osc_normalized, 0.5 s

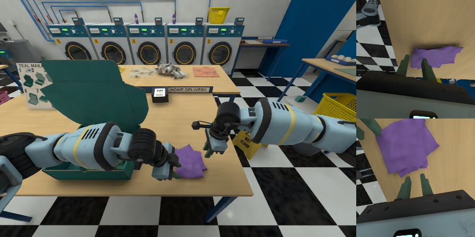R 475 -124 64, 0 16 -99, 100 1 0, 25. L 398 1 53, 5 -46 -89, 99 -8 10, 33. Base. Head 0 42. Camera 191 0 513, 74 0 -67, 0 -100 0

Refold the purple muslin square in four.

[0.000, 0.037, -0.042, -0.014, 0.000, -0.023, 0.54, -0.009, -0.023, -0.035, -0.019, 0.043, 0.112, 0.41, 0.000, 0.000, 0.000, 0.000, 0.000]
